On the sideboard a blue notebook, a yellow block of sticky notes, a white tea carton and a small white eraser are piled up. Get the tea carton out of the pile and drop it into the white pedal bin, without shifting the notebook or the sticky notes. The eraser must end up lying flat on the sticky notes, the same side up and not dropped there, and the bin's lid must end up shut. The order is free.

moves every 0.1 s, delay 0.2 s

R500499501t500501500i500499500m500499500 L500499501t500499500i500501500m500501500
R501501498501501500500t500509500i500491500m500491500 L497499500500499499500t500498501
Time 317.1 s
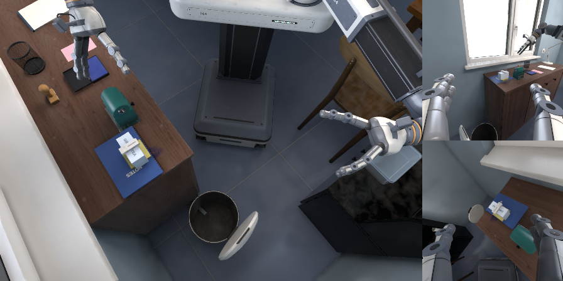C568 R425639356515573433408535518126t500425646i512574647m488574647e434602413 L570643308401507489490505599126t500575645i512426647m488426647e621637338

R502503494504503500500t500512500i500488500m500488500 L491500499501498498500t500490504i500508503m500508503
R503507488508506499500t500511500i500489500m500489500 L481502497502496496500t500496500i500504500m500504500
R503511483511509499500t500508499i500490499m500490499 L469505495504494493500t500492502i500507502m500507502
R504514479513510499500t500507500i500489500m500489500 L460506494505492490500t500482503i500514503m500514503
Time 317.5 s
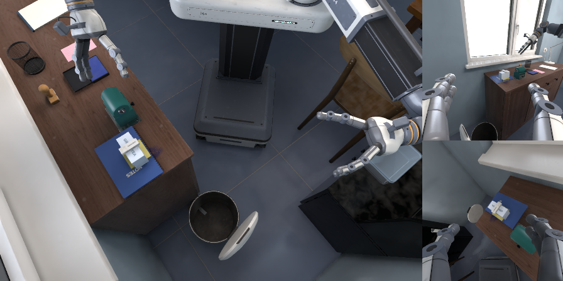C568 R426640353512576437409534523109t500436646i512562647m488562647e435602409 L566644307401510487487504599121t500569648i512431648m488431648e617636338

R504514477514510499500t500506500i500489500m500489500 L455507493506491489500t500499500i500501500m500501500
R505514477514511499500t500506500i500488500m500488500 L454508492506490489500t500492501i500507501m500507501
R505514478514511499500t500507500i500489500m500489500 L453508492506490489500t500510496i500492497m500492497
R505514478514511499500t500507500i500489500m500489500 L453508492506490489500t500509497
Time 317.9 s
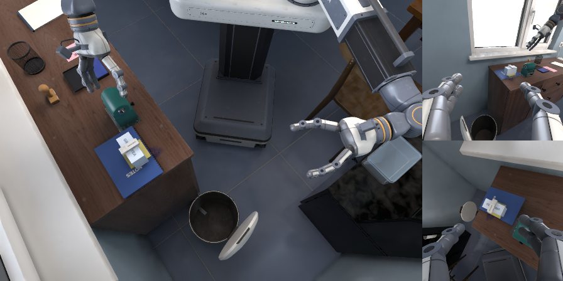C568 R427647344506587451414529542089t500444646i512550647m488550647e438601394 L549647303406525477476498597107t500561649i512437649m488437649e600631342

R504514478514511499500t500508500i500488500m500488500 L453508492506490489500
R504515478515511499500t500509500i500488500m500488500 L452507492506490489500
R504515479515511499500t500509500i500495500m500495500 L452507493506490489500
R504516480515511499500t500509500i500495500m500495500 L453507492506490489500
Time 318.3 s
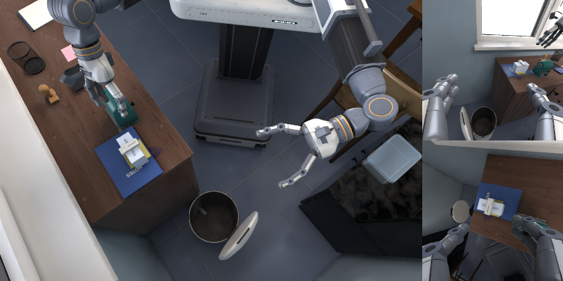C568 R429653335501595469423520560067t500453646i512537647m488537647e441602376 L530651299415541468462495592121t500570646i512432647m488432647e580627344

R504515482515511499500t500509500i500497500m500497500 L453507492505490489500
R503517483513510499500t500500499i500498500m500498500 L453508492505490489500
R503518483509507499500t500508498i500491498m500491498 L452508492506491489500
R503520485507505499500t500504500i500499500m500499500 L452507492506491489500
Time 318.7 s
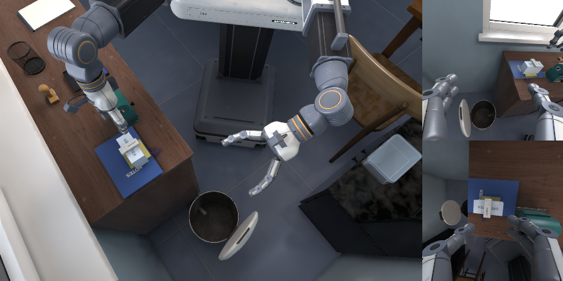C568 R430660328499599489433508574053t500462646i512532647m488532647e441605357 L511656295427556461449494586122t500571646i512431647m488431647e558622344

R503521486505504499500 L452507491506490489500
R502519489504504500500t500503500i500499500m500499500 L452508492506490489500
R502515493503503500500t500502500i500501500m500501500 L453508492506490489500
R501509497502502500500i500501500m500501500 L455507492505490489500
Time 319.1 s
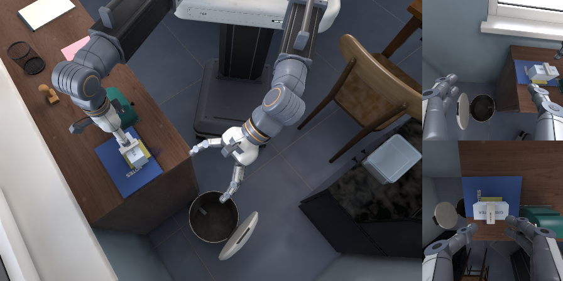C568 R431669322500600498438502579047t500466645i512530647m488530647e441612346 L492660291442570458437495578122t500571646i512431647m488431647e535619341

R501503499 L457506492505491490500
R501499500500500500500 L465505494504493492500
L477503496503495494500
L488501499
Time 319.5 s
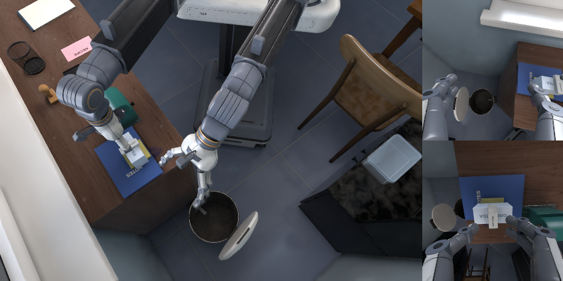C568 R431672321500600500440500580046t500468645i512530647m488530647e441614344 L476663288457579457429499570122t500571646i512431647m488431647e516617337

hold
L500499501500500500500
hold
hold
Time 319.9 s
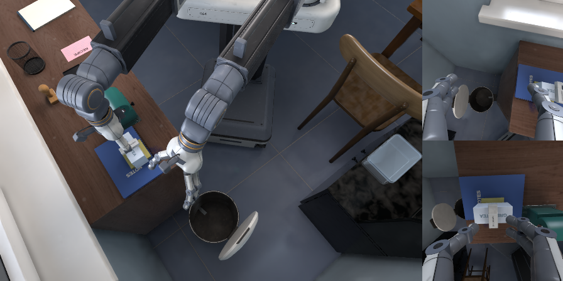C568 R431672321500600500440500580046t500468645i512531647m488531647e441614344 L471664287461582458426500568122t500571646i512431647m488431647e507616335

L501498501
hold
R501498502 L501497502
R501497502 L502496502
hold
L501498501
hold
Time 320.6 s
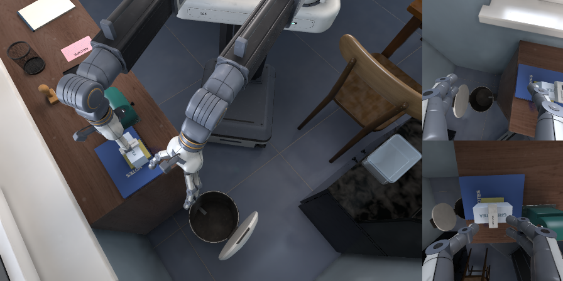C568 R431672321500600500439500580046t500468645i512531647m488531647e442614344 L472663287461582458426500568122t500571646i512431647m488431647e507616335

hold
R501503501t500503500i500497500m500497500
R501509501500501500500t500504500i500495500m500495500
R501516501t500504500
R501519501500501500500t500501500i500499500m500499500
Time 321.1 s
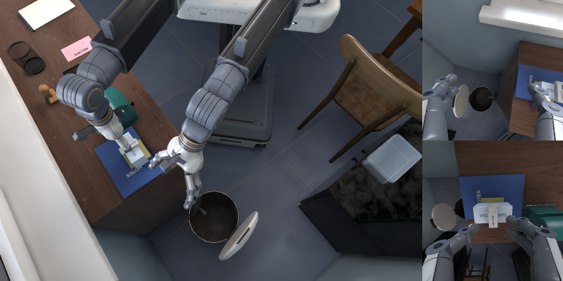C568 R431673321500600500440500580044t500469645i512530647m488530647e442615344 L472663287461582458426500568122t500571646i512431647m488431647e507616335

R501518501500501500500t500505499i500497499m500497499
R500515501t500501500i500499500m500499500
R500512501t500504499i500496499m500496499
R500510502t500499500i500501500m500501500
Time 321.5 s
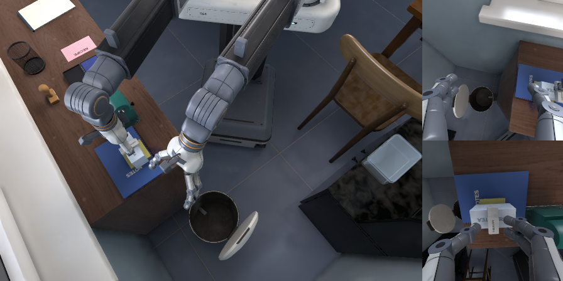C568 R432681321500600500441500581036t500473645i512526646m488526646e442622344 L472663287461582458426500568122t500571646i512431647m488431647e507616335

R501506501t500503500i500498500m500498500
R501501501t500499501i500501501m500501501
hold
Rt500502500i500497500m500497500
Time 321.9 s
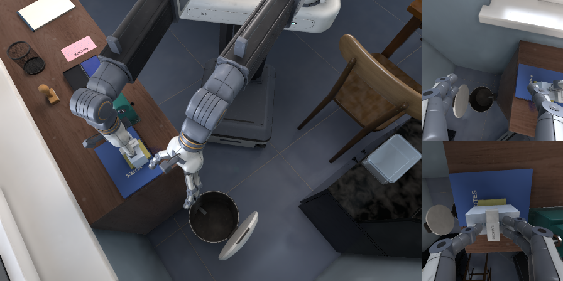C568 R431685321500600500441500581033t500474645i512524646m488524646e442625344 L472663287461582458426500568122t500571646i512431647m488431647e507616335

Rt500505500i500495500m500495500
Ri500495500m500495500
Rt500504500i500495500m500495500
Rt500504500i500495500m500495500
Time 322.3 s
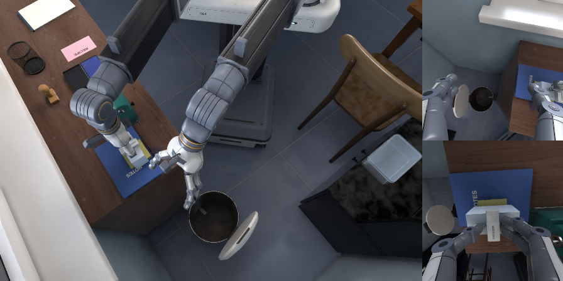C568 R431684321500600500441500581027t500478645i512521647m488521647e442625344 L472663287461582458426500568122t500571646i512431647m488431647e507616335

Rt500504500i500495500m500495500
Rt500504500i500495500m500495500
Rt500501500i500499500m500499500
Rt500503499i500497499m500497499
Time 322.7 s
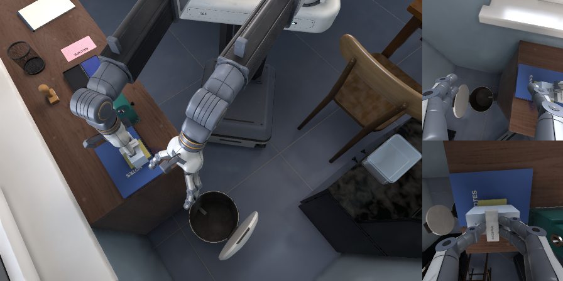C568 R431684321500600500441500581019t500481646i512517647m488517647e442624344 L472663287461582458426500568122t500571646i512431647m488431647e507616335

Rt500507497i500495498m500495498
Rt500509496i500493497m500493497
Rt500508497
Rt500509498i500493498m500493498
Rt500509497
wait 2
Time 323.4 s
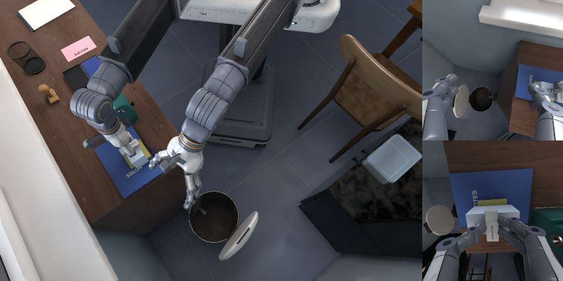C568 R431684321500600500441500581018t500481645i512516646m488516646e442624344 L472663287461582458426500568122t500571646i512431647m488431647e507616335

R500493501 Lt500497500i500501500m500501500
R500487501 Lt500493501i500504501m500504501
R500476502 Lt500498500i500501500m500501500
R500469503 L500498502t500501500
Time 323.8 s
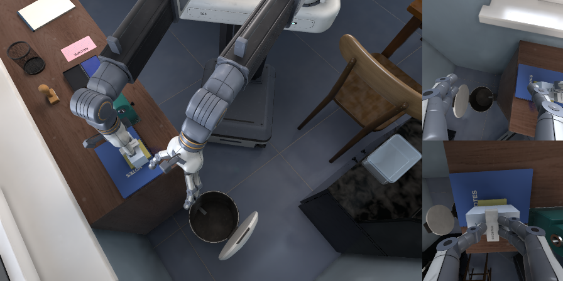C568 R431683321500600500441500581018t500482645i512516647m488516647e442623344 L472663287461582458426500568120t500569646i512432647m488432647e507616335

R497463506 L497499506500501500500t500503499
R494463509500500501500 L493500511
R489463517497500505500 L486503520500503500500
R485463525493500510500 L480504529500505500500
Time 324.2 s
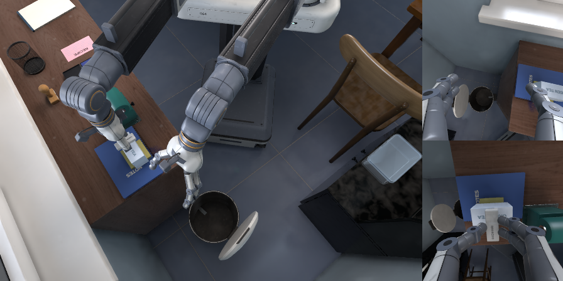C568 R430671322500600500441500581018t500482645i512516647m488516647e441612346 L471664288461582458427500568119t500568646i512433647m488433647e506616337

R480466533491500512500 L473506538500507500500
R476469537491500513500 L470506543500507500500
R474472538491500513500 L468508545500507500500
R475472538491500513500 L468509544500507500500
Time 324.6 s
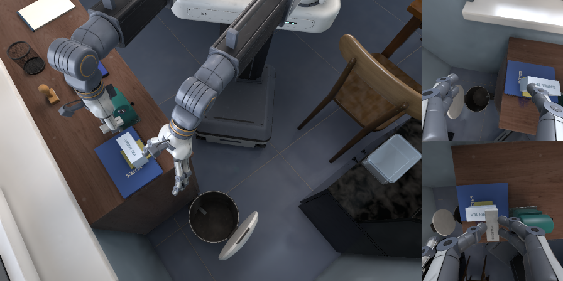C568 R423657333487599490441500581018t500482645i512516647m488516647e442602363 L462666300458582461432500573119t500569645i512432647m488432647e500618347

R477474535492500511500 L470511541500507500500
R481478530493500510500 L473512537500506501500
R486484521495500507500 L478514532
R492489514497500505500 L482516528
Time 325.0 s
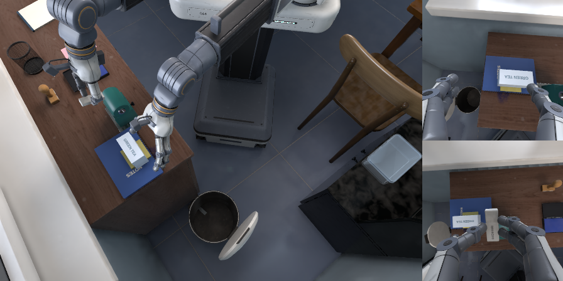C568 R413647347472593479441500581018t500482645i512516647m488516647e443597382 L449670317455582465439501579119t500569645i512432647m488432647e491622360

R497495506 L487513520
L492508513
L496504506
hold
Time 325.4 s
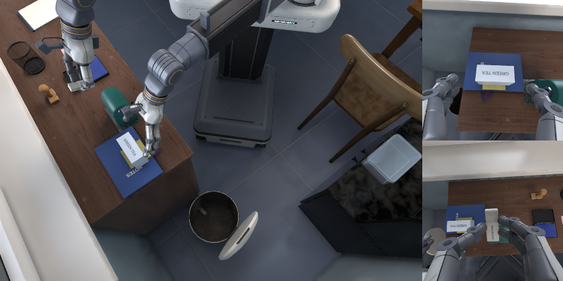C568 R409644351466591475441500581018t500482645i512516647m488516647e443597387 L441676327454582466440500580119t500569645i512432647m488432647e487627367

R501498501
hold
hold
hold
L500502499t500497501i500501500m500501500
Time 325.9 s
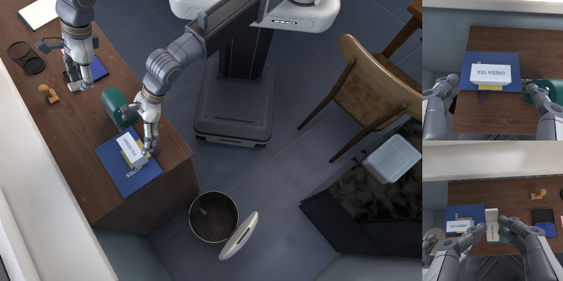C568 R409644351466591475441500581018t500482645i512516647m488516647e443597387 L441677328454582466440500580119t500569645i512432647m488432647e486628367

L498507497t500493502i500504501m500504501
L495515494t500497500i500501500m500501500
L493519492500499500500t500496501i500503501m500503501
L492520492t500494501i500505501m500505501
L491517493t500503499i500498499m500498499
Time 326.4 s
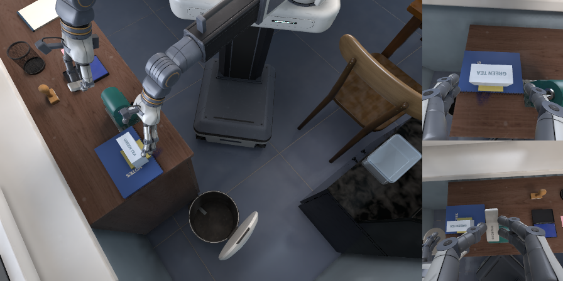C568 R409644351466591475441500581018t500482645i512516647m488516647e443597387 L439682326454582466440500580113t500564646i512435647m488435647e484632365

L491515494500500500500i500498499m500498499
L492515494
L493513495
L495509496
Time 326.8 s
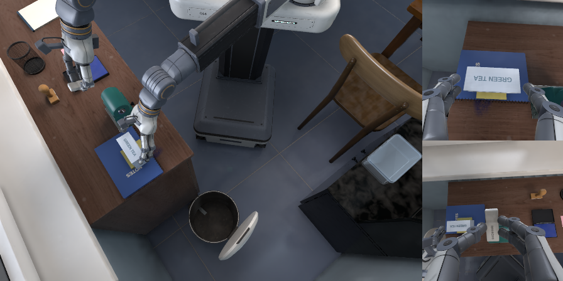C568 R409644351466591475441500581018t500482645i512516647m488516647e443597387 L435690323454582466440500580114t500566646i512435647m488435647e480638362

L498504499
L500500500
hold
Lt500493500i500504500m500504500
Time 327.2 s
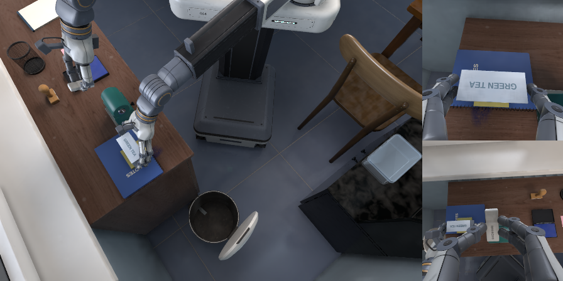C568 R409644351466591475441500581018t500482645i512516647m488516647e443597387 L433693321454582466440500580116t500567645i512434647m488434647e479641360

hold
Li500504500m500504500
Li500504500m500504500
Li500504500m500504500
Lt500499500i500504500m500504500
Lt500498500i500504500m500504500
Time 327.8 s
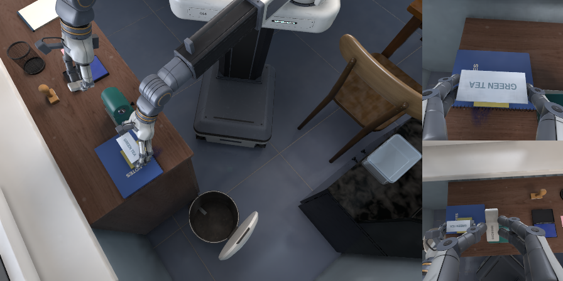C568 R409644351466591475441500581018t500482645i512516647m488516647e443597387 L433693321454582466440500580102t500560645i512441647m488441647e479641360

Lt500497500i500504500m500504500
Lt500497500i500504500m500504500
Lt500502500i500500499m500505500
Lt500498500i500502500m500502500
Lt500494501i500504501m500503501
Lt500489501i500507501m500505501
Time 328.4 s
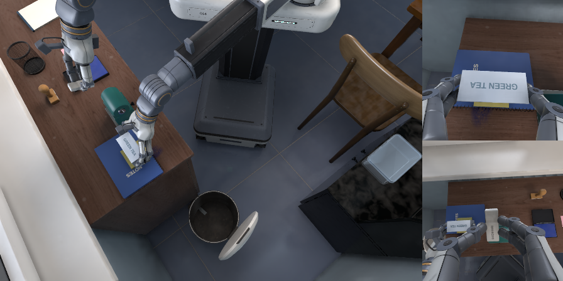C568 R409644351466591475441500581018t500482645i512516647m488516647e443597387 L433693321454582466440500580098t500559645i512444646m488445647e479641360

Lt500491501
Lt500490501i500508501m500508501
hold
Lm500508500
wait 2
L501493501
L501485501
L503473499
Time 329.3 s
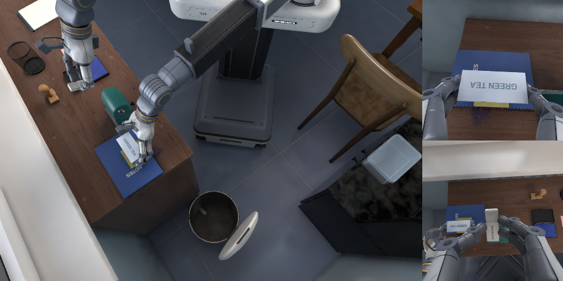C568 R409644351466591475441500581018t500482645i512516647m488516647e443597387 L433693321454582466440500580095t500557646i512445647m488445647e479640360

L507466496
L520468489500499500500
L533478481500498500500
L544489474500497500500
